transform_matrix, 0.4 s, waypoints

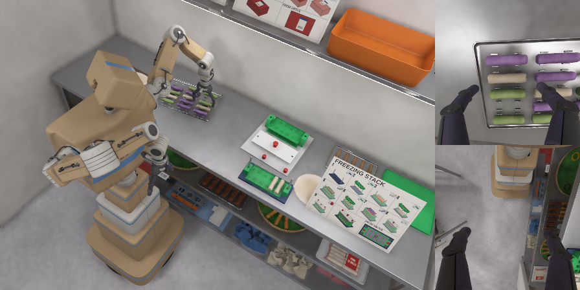R 282 -32 242, 0 0 -100, 0 100 0, 126, tips 0 -74 146, 0 74 147. L 72 627 63, 0 0 -100, -99 -17 0, 104, tips 0 60 146, 0 -60 147. Base. Camera 779 -585 1414, -27 57 -78, 85 53 9
right matrix: -1.000 0.001 -0.002 0.282 0.001 1.000 -0.003 -0.032 0.002 -0.003 -1.000 0.242; gripper: 0.126; thumb: 0.000 -0.074 0.146; index: 0.000 0.074 0.147
left matrix: 0.171 -0.985 0.003 0.072 -0.985 -0.171 -0.001 0.627 0.001 -0.003 -1.000 0.063; gripper: 0.104; thumb: 0.000 0.060 0.146; index: 0.000 -0.060 0.147
base: 0.000 0.000 0.000

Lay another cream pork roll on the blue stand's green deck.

right matrix: -1.000 0.001 -0.001 0.281 0.001 1.000 -0.002 -0.033 0.001 -0.002 -1.000 0.241
left matrix: 0.172 -0.985 0.003 0.072 -0.985 -0.172 -0.001 0.627 0.001 -0.003 -1.000 0.035; gripper: 0.097; thumb: 0.000 0.058 0.146; index: 0.000 -0.057 0.147
base: -0.001 0.000 0.000
